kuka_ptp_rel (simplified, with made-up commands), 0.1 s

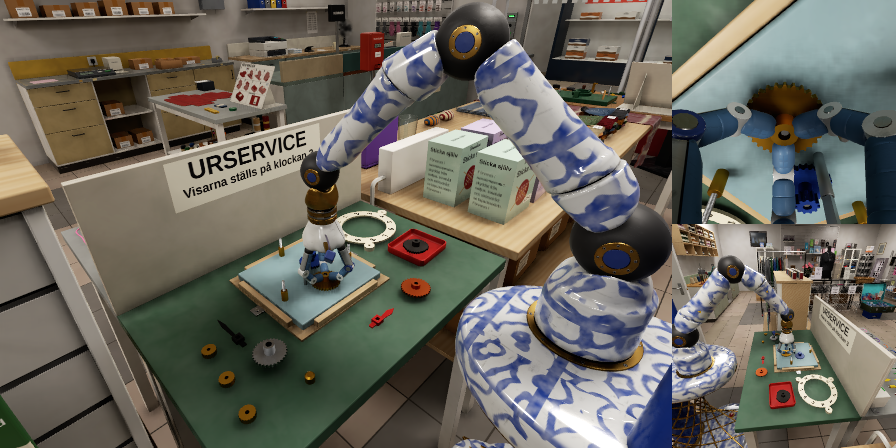R joints -12 38 8 101 -7 42 -2, 513 143 36, -1 0 -100, 90 43 -1, 14, tips 0 -15 132, 14 8 132, -12 6 132. Torso joints 523. Base. Camera 11 580 549, 63 -60 -49, -70 -72 -2

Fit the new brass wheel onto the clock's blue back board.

PTP_REL {A1 -0.04, A2 0.15, A3 -0.01, A4 -0.15, A5 -0.01, A6 0.00, A7 0.03}
GRIP(0.0)
